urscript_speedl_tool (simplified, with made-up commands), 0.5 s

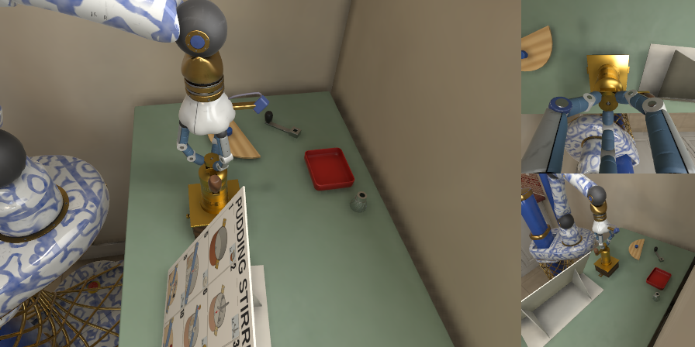R -73 499 471, 0 100 0, -35 0 -94, 23, tips 0 -19 146, 17 10 146, -17 9 147. Base. Camera 699, 3 75 66, 100 -4 0

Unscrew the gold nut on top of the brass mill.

speedl(in_tool([-0.001, 0.000, 0.000, 0.00, 0.00, -1.68]), a=5)
rq_move(240)
set_thumb([0.000, 0.000, 0.000])
set_index([0.000, 0.000, 0.000])
set_middle([0.000, 0.001, 0.000])
set_base([0.000, 0.000, 0.000])
